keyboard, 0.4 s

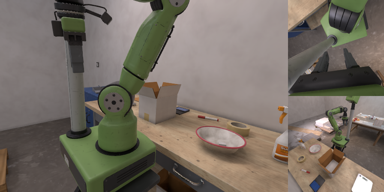R -196 8 423, -6 97 23, 48 23 -85, 48. Camera 361, 1 21 98, 100 -4 0

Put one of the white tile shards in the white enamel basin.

> d35 r15 w63 k1 j3
